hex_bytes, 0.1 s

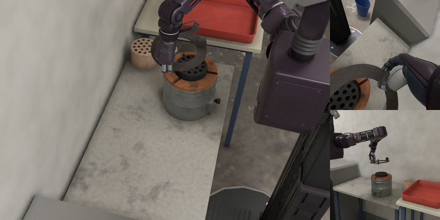R 43 916 997, 15 89 44, -31 46 -83, 29, tips 11 20 103, 19 61 105, 4 62 105, -9 36 47, -18 35 43. Base. Camera 1243, 2 76 65, 100 -2 0

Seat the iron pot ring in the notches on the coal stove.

7FC7A686980185D8A7D2B800800800800800800800800800800800800800800800800800800
